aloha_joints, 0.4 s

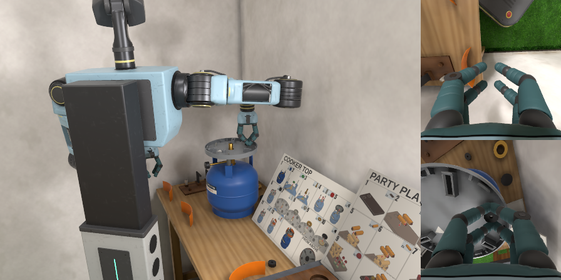R joints 72 70 -80 110 -98 85 -63, 437 -313 993, 0 1 -100, 22 -98 -1, 0, tips 19 -4 129, 19 3 130, -19 6 130, -19 0 128. L joints 4 6 -26 106 8 -107 -27, 383 116 848, 0 0 -100, -57 82 0, 12, tips 18 14 131, 19 -14 131, -19 -14 131, -19 14 131. Torso joints 789. Base. Camera -959 -549 1466, 91 26 -31, 26 -97 -5
[0.078, 0.111, -0.454, 1.851, 0.143, -1.872, -0.479, 0.11, 0.018, 0.014, 0.131, 0.019, -0.014, 0.131, -0.019, -0.014, 0.131, -0.019, 0.014, 0.131, 1.252, 1.229, -1.400, 1.923, -1.712, 1.481, -1.100, 0.00, 0.019, -0.004, 0.129, 0.019, 0.003, 0.130, -0.019, 0.006, 0.130, -0.019, 0.000, 0.128, 0.789, 0.000, 0.000, 0.000]

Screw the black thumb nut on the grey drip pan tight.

[0.078, 0.111, -0.454, 1.853, 0.142, -1.874, -0.478, 0.10, 0.018, 0.014, 0.131, 0.019, -0.014, 0.131, -0.019, -0.014, 0.131, -0.019, 0.014, 0.131, 1.254, 1.232, -1.402, 1.929, -1.716, 1.479, -0.007, 0.00, 0.018, 0.023, 0.110, 0.019, -0.035, 0.095, -0.019, -0.033, 0.096, -0.019, 0.035, 0.096, 0.788, 0.000, 0.000, 0.000]
